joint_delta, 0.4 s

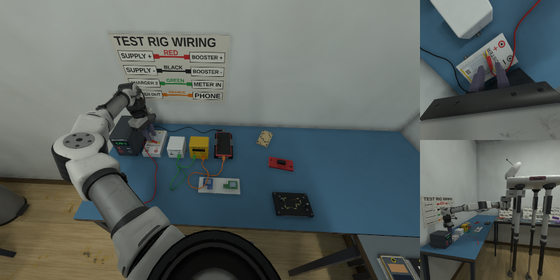R joints -57 93 106 56 -110 -83 116, 799 306 79, -7 -14 -99, -93 36 1, 24. Torso joints 676. Base. Camera 249 4 666, 67 3 -74, 5 -100 0

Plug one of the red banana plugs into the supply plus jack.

R500499500500501502502500 B500500500
